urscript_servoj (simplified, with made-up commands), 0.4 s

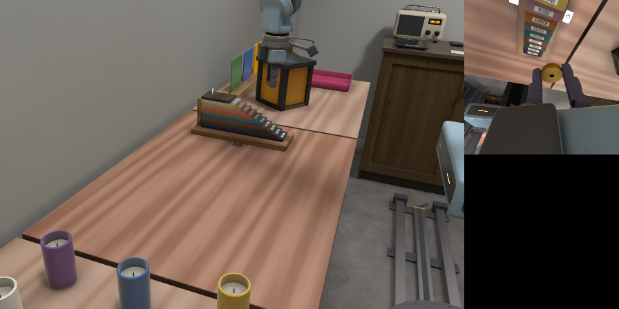R joints 4 42 -6 96 -6 50 -55, 601 -73 158, -1 1 -100, 48 -88 -1, 29. Torso joints 540. Base. Camera 357 951 459, 28 -85 -44, -94 -34 5
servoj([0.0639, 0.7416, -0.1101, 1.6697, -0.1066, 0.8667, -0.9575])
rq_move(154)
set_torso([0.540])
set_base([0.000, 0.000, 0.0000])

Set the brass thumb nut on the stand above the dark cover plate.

servoj([0.0327, 0.9432, -0.1112, 1.2322, -0.1919, 1.1423, -0.9712])
rq_move(188)
